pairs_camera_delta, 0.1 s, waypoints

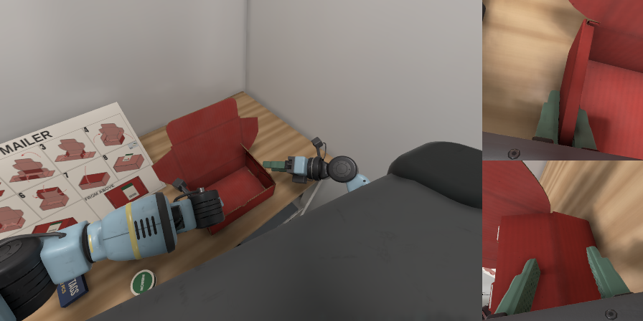R 96 19 653, -84 -3 55, 53 19 83, 56. L -135 151 634, -29 22 93, 81 -46 36, 9. Base. Head -25 52. Camera 614, 0 -62 -79

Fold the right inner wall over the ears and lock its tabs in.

R: position x=-14 y=+10 z=-2 rotation rx=+1.2 ry=+1.2 rz=-1.4 grip=+1 | L: position x=-1 y=+2 z=+6 rotation rx=+1.5 ry=-0.5 rz=-0.3 grip=-2 | base forward=+0 left=+0 turn_left=+0.0 | head pan=+1.0 tilt=+0.2
